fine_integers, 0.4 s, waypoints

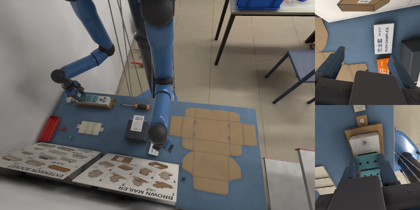R 361 -278 71, 0 0 -100, -93 -36 0, 45. L 388 360 107, 0 0 -100, 0 -100 0, 94. Base. Camera 504 496 921, -34 -30 -89, -50 86 -10
36148,-27808,7072,-25858,17812,17,4499,38761,35971,10689,31415,-1,2,9400,0,0,0

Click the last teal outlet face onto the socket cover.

36140,-27811,5891,-25855,17808,14,3517,38764,35973,10689,31415,0,4,9400,0,-3,-1
